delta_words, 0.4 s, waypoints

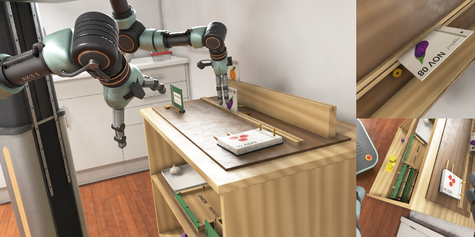R -101 180 683, 12 70 70, 56 -64 53, 126, tips 0 -75 146, 12 74 147, -12 74 147. L 155 243 1235, 16 82 55, 16 -58 80, 126, tips 0 93 134, 12 -91 135, -12 -93 135. Base. Camera 390, -3 28 96, 100 10 0

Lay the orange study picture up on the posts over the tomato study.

R near 1 L left 2 up 19 away 50 tipnear 12 ccw 8 tipright 28i500499499m500500500 B500500500
